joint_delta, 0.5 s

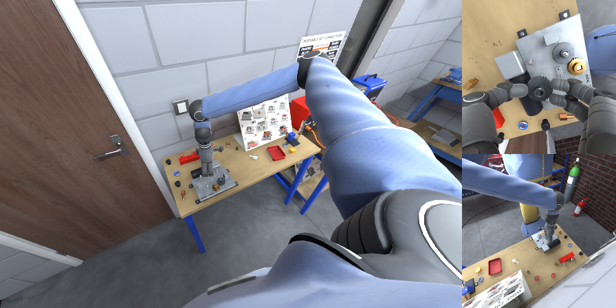R joints 92 38 -111 108 -70 -6 1, 703 -187 95, 1 -1 -100, -93 37 -1, 37, tips 0 -30 159, 15 29 160, -15 30 160. Torso joints 815. Base. Camera 130 -42 812, 62 -30 -72, -44 -90 0

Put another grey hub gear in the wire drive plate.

R488482495576497467515485t500516492i500487494m500486495 T502 B500500500
